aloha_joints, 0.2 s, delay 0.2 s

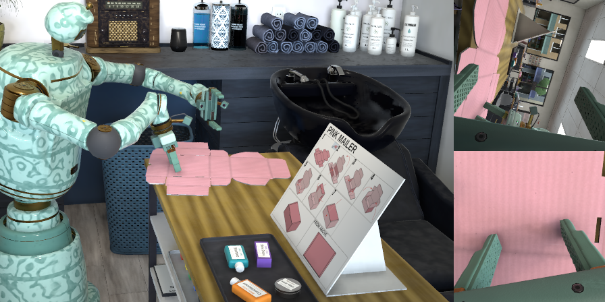R joints 90 24 -79 109 99 -107 89, 518 -37 18, 28 14 -95, 44 -90 0, 68. L joints 69 71 -66 95 -16 39 -18, 604 271 117, 55 -83 -6, 4 -4 100, 110. Torso joints 221. Base. Camera 996 -1985 741, -15 94 -32, 98 17 4
[1.198, 1.235, -1.146, 1.661, -0.284, 0.681, -0.321, 1.00, 1.573, 0.426, -1.378, 1.897, 1.734, -1.875, 1.558, 0.62, 0.221, 0.000, 0.000, 0.000]

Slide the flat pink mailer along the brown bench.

[1.199, 1.235, -1.146, 1.660, -0.285, 0.682, -0.319, 1.00, 1.565, 0.412, -1.405, 1.970, 1.745, -1.881, 1.550, 0.62, 0.220, 0.000, 0.000, 0.000]
